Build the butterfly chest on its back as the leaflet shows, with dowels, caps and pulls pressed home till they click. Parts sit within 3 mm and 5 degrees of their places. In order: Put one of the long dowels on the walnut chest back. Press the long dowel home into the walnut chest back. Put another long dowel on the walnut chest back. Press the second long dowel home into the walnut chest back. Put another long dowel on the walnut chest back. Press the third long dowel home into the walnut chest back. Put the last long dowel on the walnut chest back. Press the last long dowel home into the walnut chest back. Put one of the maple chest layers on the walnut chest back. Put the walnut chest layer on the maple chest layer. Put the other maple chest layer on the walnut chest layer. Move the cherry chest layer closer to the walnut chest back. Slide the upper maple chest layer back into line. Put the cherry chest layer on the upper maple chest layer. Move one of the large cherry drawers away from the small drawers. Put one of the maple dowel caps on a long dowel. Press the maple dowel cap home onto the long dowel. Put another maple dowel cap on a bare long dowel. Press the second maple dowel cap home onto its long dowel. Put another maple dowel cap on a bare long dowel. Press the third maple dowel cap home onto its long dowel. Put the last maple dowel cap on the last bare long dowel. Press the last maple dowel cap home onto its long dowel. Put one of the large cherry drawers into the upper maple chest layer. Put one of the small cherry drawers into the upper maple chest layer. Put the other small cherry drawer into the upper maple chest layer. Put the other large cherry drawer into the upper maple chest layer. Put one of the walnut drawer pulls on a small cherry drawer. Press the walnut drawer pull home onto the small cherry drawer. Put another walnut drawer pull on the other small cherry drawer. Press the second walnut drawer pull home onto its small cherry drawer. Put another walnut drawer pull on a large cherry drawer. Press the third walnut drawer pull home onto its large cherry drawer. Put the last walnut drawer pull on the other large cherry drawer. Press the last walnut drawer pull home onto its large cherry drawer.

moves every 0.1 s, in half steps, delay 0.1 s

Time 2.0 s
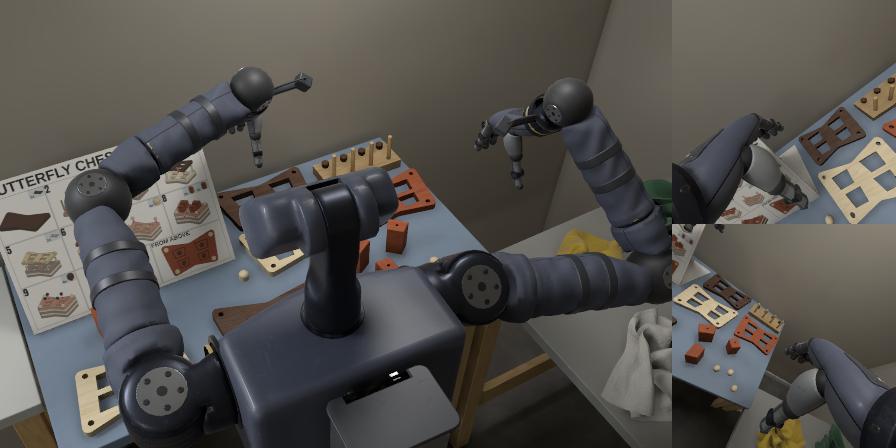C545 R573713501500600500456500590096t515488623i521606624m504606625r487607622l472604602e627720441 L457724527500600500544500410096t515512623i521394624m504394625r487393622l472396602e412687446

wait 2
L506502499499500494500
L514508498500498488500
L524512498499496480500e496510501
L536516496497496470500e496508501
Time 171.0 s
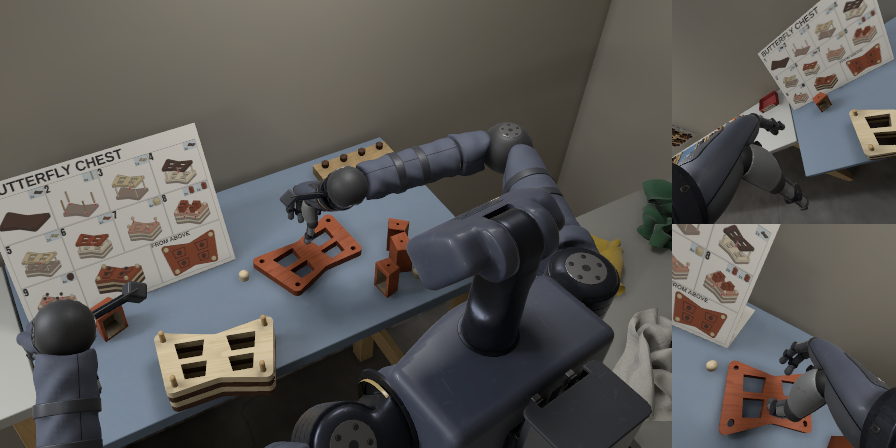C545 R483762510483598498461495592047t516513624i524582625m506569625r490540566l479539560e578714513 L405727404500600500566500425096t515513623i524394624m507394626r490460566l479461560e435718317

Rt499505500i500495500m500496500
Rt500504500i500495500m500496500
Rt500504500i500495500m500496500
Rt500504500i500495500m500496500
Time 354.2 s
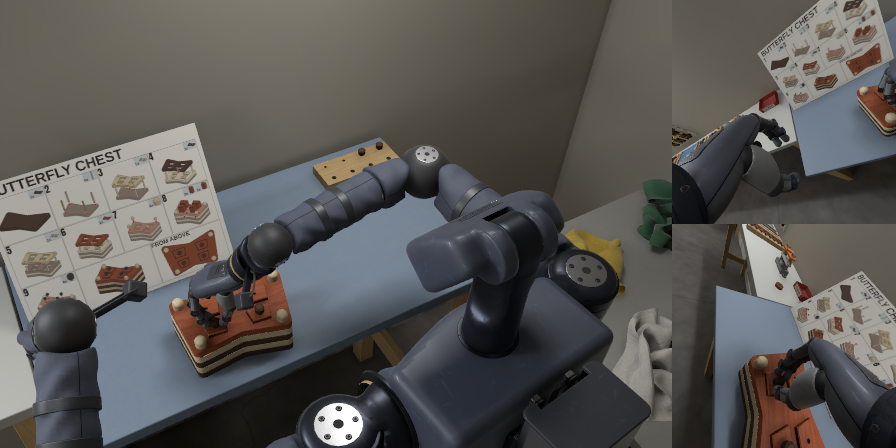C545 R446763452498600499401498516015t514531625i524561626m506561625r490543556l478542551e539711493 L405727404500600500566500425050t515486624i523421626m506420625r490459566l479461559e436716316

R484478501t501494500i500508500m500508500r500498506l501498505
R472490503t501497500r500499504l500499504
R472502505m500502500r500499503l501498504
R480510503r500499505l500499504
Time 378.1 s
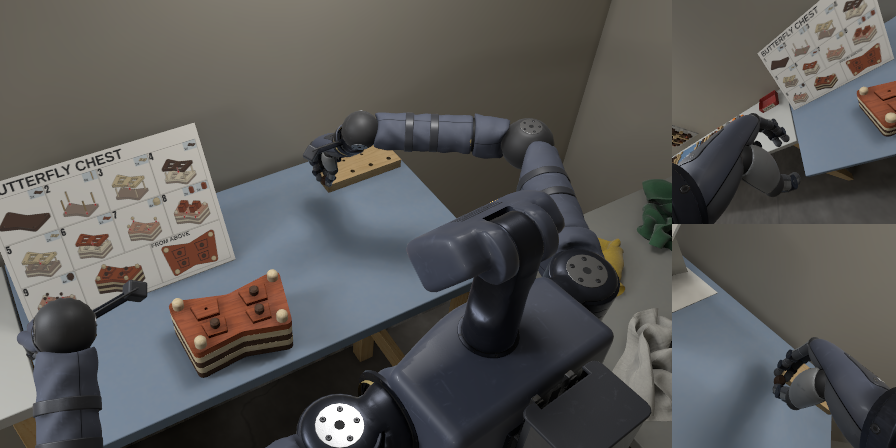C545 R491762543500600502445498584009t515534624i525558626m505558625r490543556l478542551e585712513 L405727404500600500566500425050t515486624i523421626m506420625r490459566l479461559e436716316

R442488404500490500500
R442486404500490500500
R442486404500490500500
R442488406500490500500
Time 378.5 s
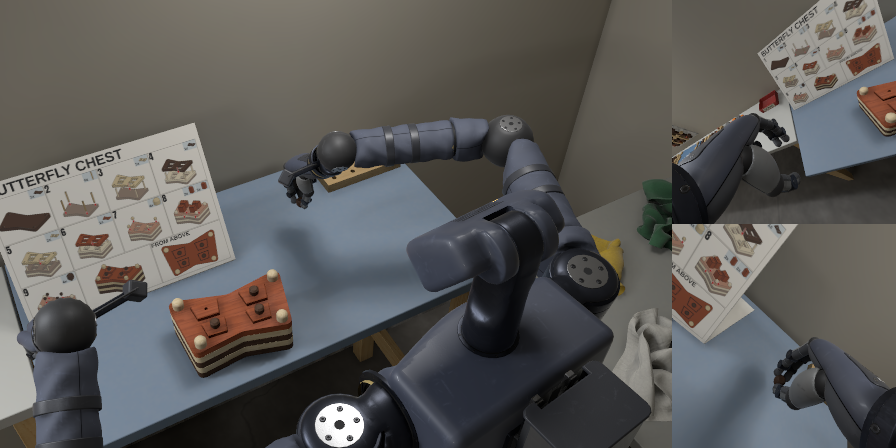C545 R479759522500600502439498579009t515534624i525558626m505559625r490543556l478542551e573709511 L405727404500600500566500425050t515486624i523421626m506420625r490459566l479461559e436716316

R442488406500490500500e436486478
R442486404500488500500e431482473
R442486404500490500500e430486469
R442486404500490500500e427490463
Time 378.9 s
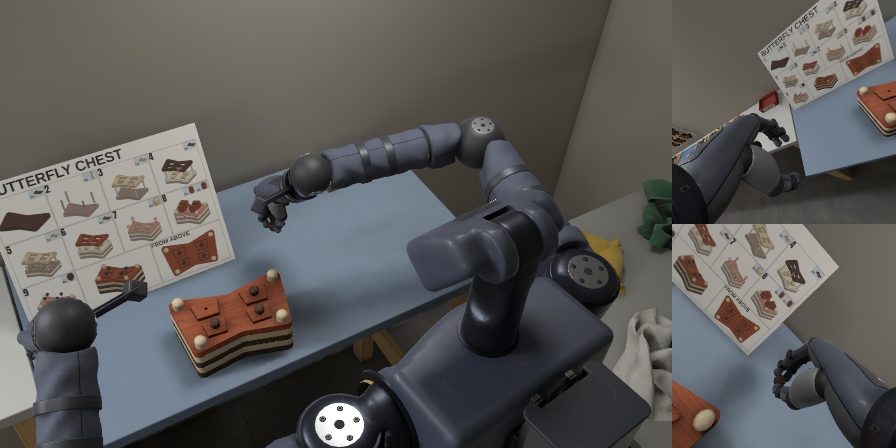C545 R466757502500600503433498574009t515534624i525558626m505559625r490543556l478542551e558706505 L405727404500600500566500425050t515486624i523421626m506420625r490459566l479461559e436715315

R442488404500490500500e428492459
R442488406500490500500e430492455
R442488406500490500500e429494449
R442492406500490500500e434494446
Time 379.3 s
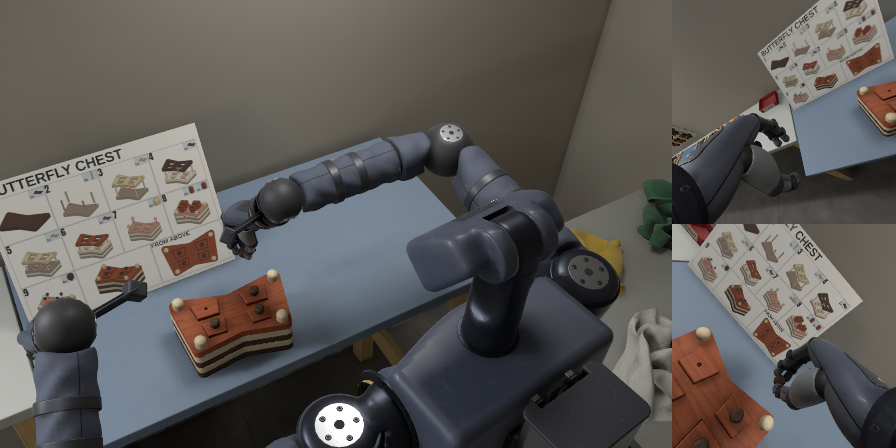C545 R453754481500600503428498569009t515534624i525558626m505559625r490543556l478542551e543704496 L405727404500600500566500425050t515486624i523421626m506420625r490459566l479461559e436716316

R445500410500490502500
R455512424500492502500
R469524446500494502500
R481524473500496500500
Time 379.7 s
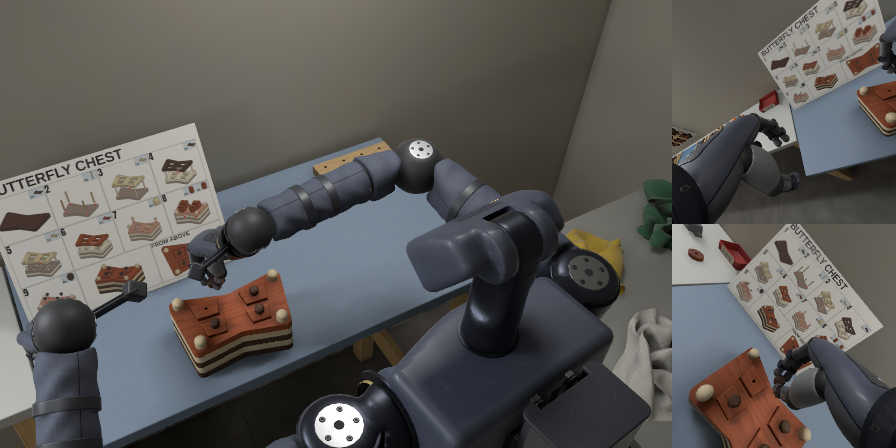C545 R442755463500600503424498564009t515534624i525558626m505559625r490543556l478542551e532706485 L405727404500600500566500425050t515486624i523421626m506420625r490459566l479461559e436716316

R494512491
R500502500
hold
hold
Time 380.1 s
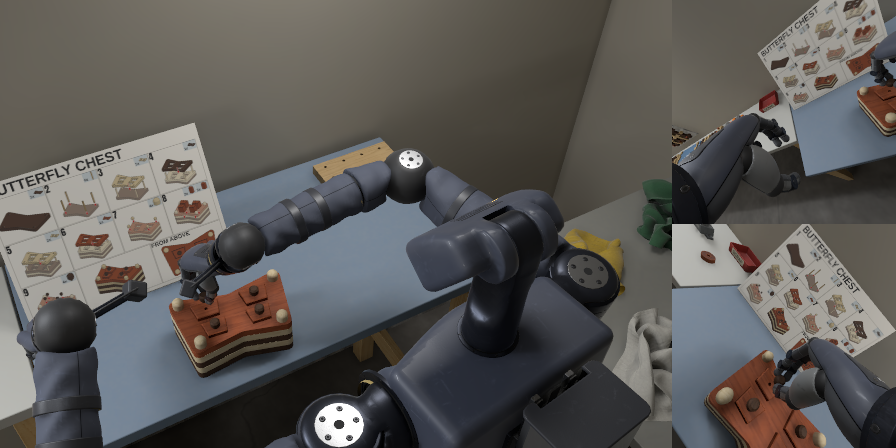C545 R440758461500600503423498564009t515534624i525558626m505559625r490543556l478542551e530707484 L405727404500600500566500425050t515486624i523421626m506420625r490459566l479461559e436716316

hold
hold
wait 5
R502512500503500504500e501516504
R502522500503498506500e501532508
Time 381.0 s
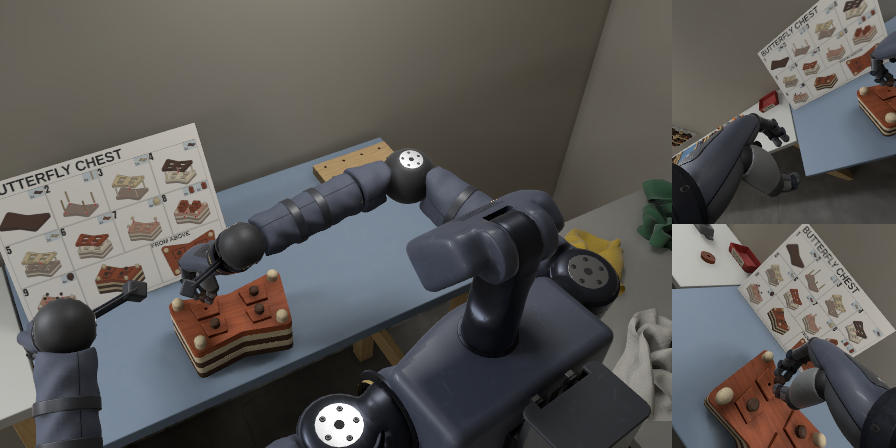C545 R440759461499600504423497563009t515534624i525558626m505559625r490543556l478542551e531708485 L405727404500600500566500425050t515486624i523421626m506420625r490459566l479461559e436716316

R502522500e503528508
R500516500
R500514500
R500510500
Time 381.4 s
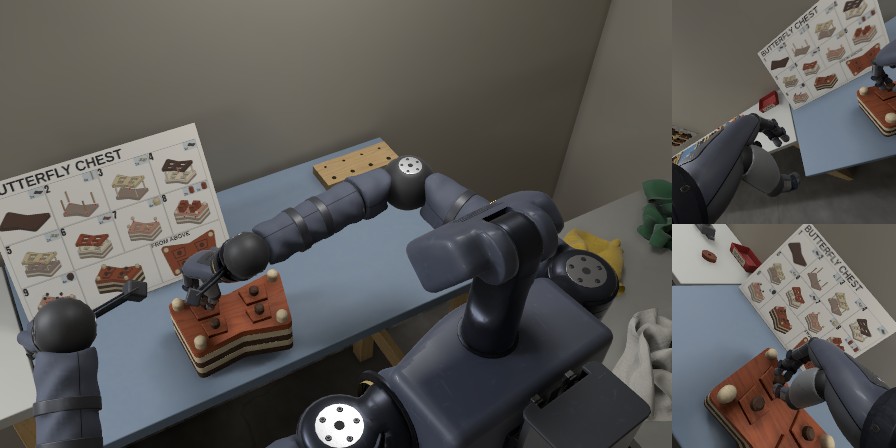C545 R440763461497600504422495563009t515534624i525558626m505559625r490543556l478542551e531712486 L405727404500600500566500425050t515486624i523421626m506420625r490459566l479460559e436716316

R500506500
Ri498491497m500495497
hold
hold
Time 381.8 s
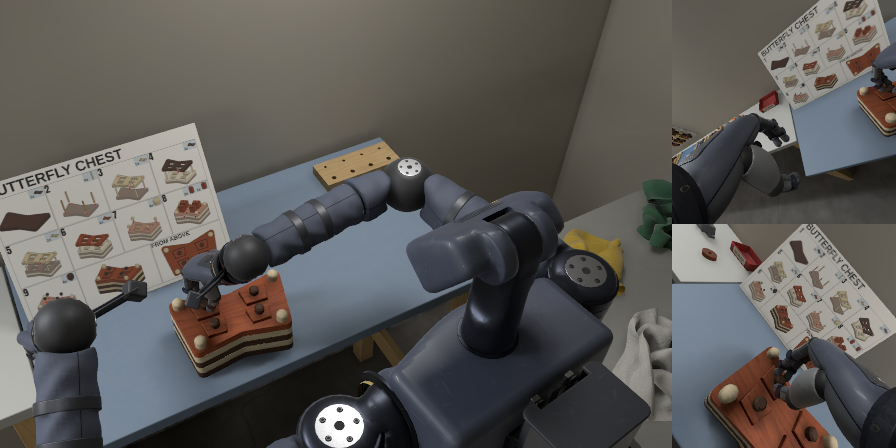C545 R440763461497600504422495563009t515534624i525558626m505558624r490543556l478542551e531713486 L405727404500600500566500425050t515486624i523421626m506420625r490459566l479461559e436716316

hold
R502500500t501506498i499496498m500498499
Rt500501500i499500500m500500501
Rt500499500i500502500m500501500
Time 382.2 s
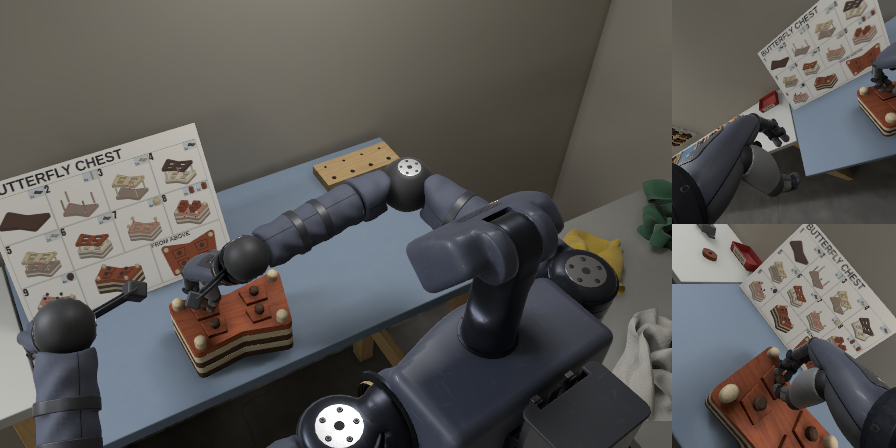C545 R441763461497600504422495563010t515533624i525558626m505559625r490543556l478542551e531713486 L405727404500600500566500425050t515486624i523421626m506420625r490459566l479461559e436716316

R500496500t500497500i500503500m500503500
R498484500496500499500t500496500i500503500m500504500
R497472505493500495500t500492500i500509500m500508500r500499502l500499501
R486476514495500495500t500494500r501497503l500500503
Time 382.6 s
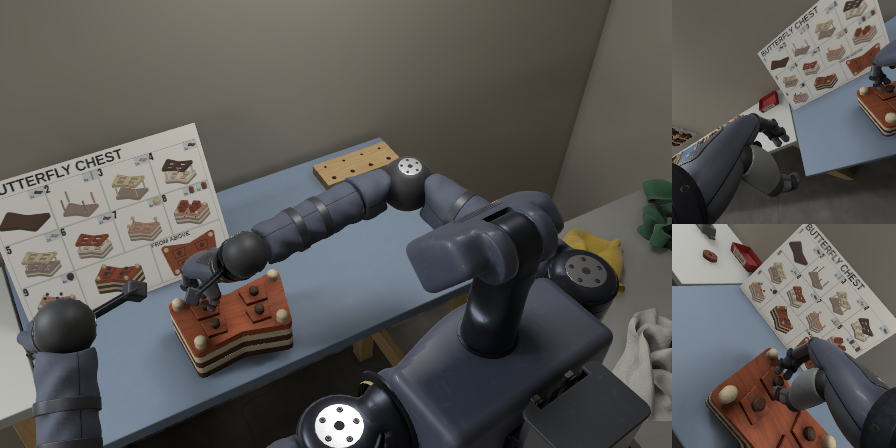C545 R440760461499600502422498563020t515528625i525563626m505564625r490542556l478542551e531712485 L405727404500600500566500425050t515486624i523421626m506420625r490459566l479461559e436716316

R477490520i499506500r500498506l500499503
R477504520m501502501r500499504l501498506
R484512515r500500503
R493516507r500500502l500500503
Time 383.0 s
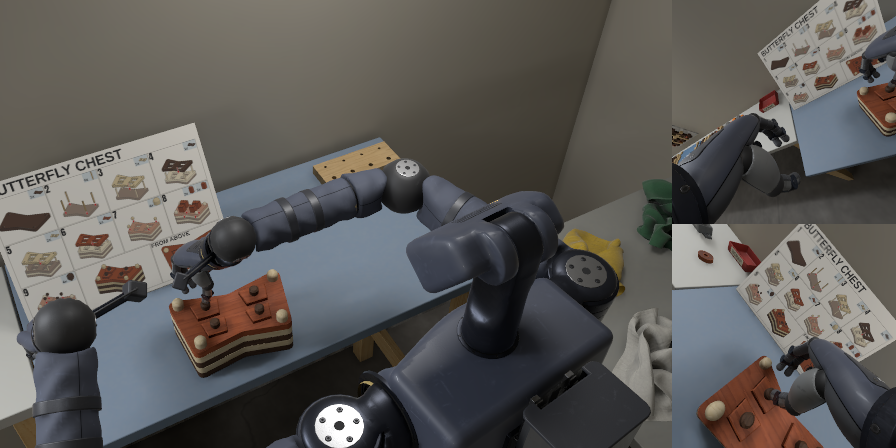C545 R436760465500600501422500563029t515525625i524569626m506569626r490540562l479539557e529712484 L405728404500600500566500425050t515486624i523421626m506420625r490459566l479461559e436716316

R498518502r500500502l500500502
R500524502500502500500r500500502
R500530502r500500502
R498530502r500500502
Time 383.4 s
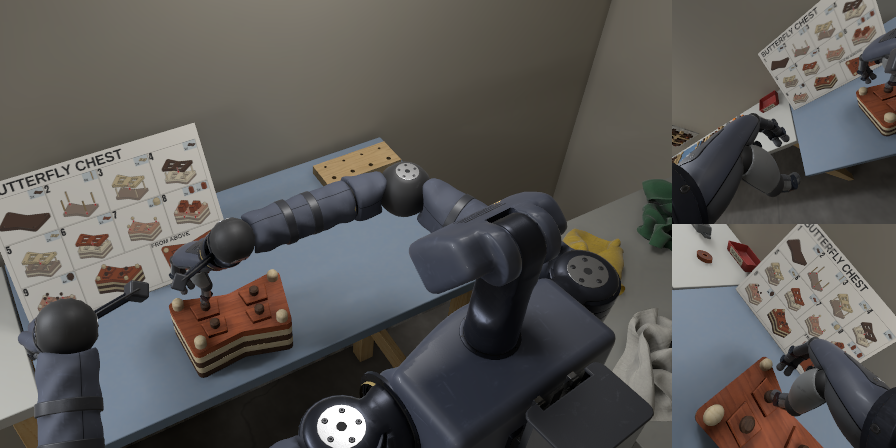C545 R436761465499600500423500563029t515525624i524569626m506569626r490540564l478539559e529713483 L406727403500600500566500425050t515486624i523421626m506420625r490459566l479461559e436716316

hold
hold
Rt501500501
R499530504502500500500
Rt502500501
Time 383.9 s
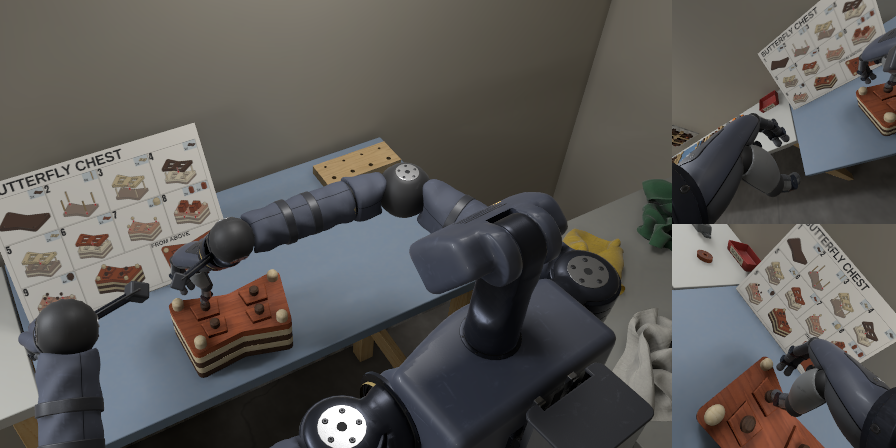C545 R436761465500600499422500563029t514525624i524569626m506569626r490540566l478539559e529714483 L406727403500600500566500425050t515486624i523421626m506420625r490459566l479461559e436716316

hold
hold
R499502504t502490501i500508500m500509500
R501476504t502479501i500516500m500517500e502478502
R514456510502502502500t501478500
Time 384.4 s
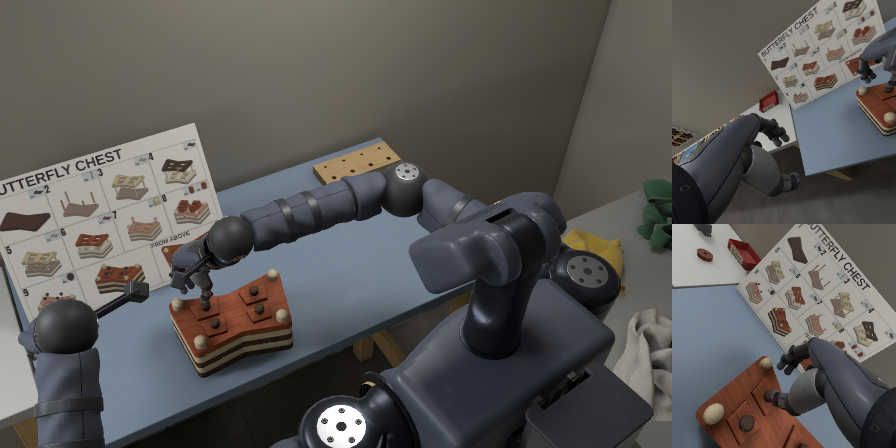C545 R436759465501600499423501563046t516516625i524577626m507577626r490540566l478539559e529712483 L405728404500600500566500425050t515486624i523421626m506420625r490459566l479460559e436716316

R539448518502504502500t499490499
R570456529500504502500t499500499
R588466540500506502500
R597474547500508500500e577480562
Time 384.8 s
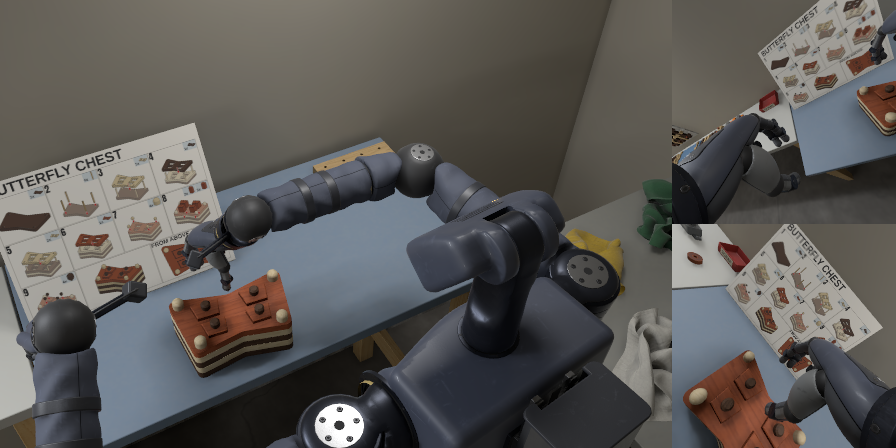C545 R448750471499600500425499566063t516507624i524585626m507585626r490540566l478539559e539707493 L405727404500600500566500425050t515486624i523421626m506420625r490459566l479460559e436715315

R599480546500506498500e585480559
R601482544500506498500e588486554
R603482546500508498500e589492548
R603484548500508498500e594496543
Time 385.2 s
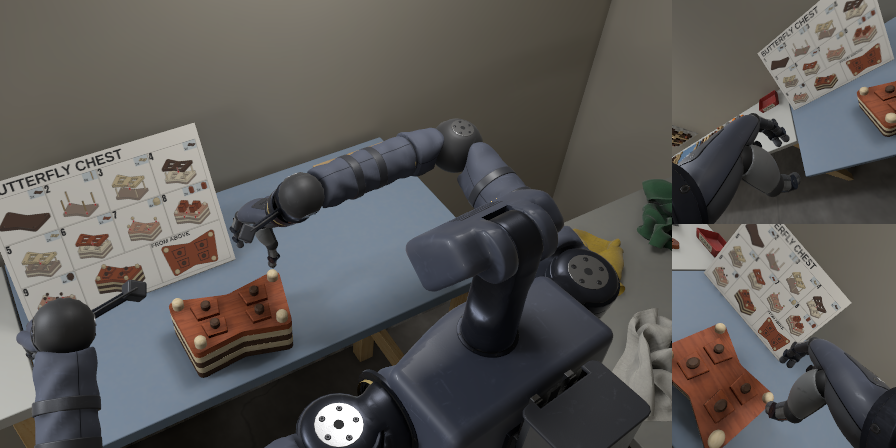C545 R470746481499600501428499570063t516508624i524585626m506585626r490540566l478539559e558704505 L405727404500600500566500425050t515486624i523421626m506420625r490459566l479460559e436715315

R603486548498506498500e599494536
R601484546500506498500
R601484546500506498500
R601484546500506498500
